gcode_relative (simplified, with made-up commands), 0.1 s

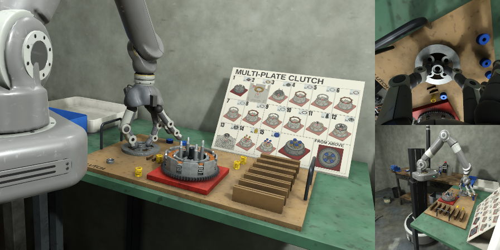R 500 270 41, -1 0 -100, 100 -7 -1, 27, tips 0 -26 176, 30 125 157, 0 24 179, -30 121 160. Camera -69 -545 360, 66 71 -25, 74 -66 7

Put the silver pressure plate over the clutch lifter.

G91 G1 X0.0 Y0.0 Z0.0 A0.0 B0.0 C0.0 S9.7
M100 (thumb) 0.0 4.1 -0.9
M100 (index) 0.0 -5.0 4.0
M100 (middle) 0.0 -6.5 -1.8
M100 (ring) 0.0 -3.3 3.3
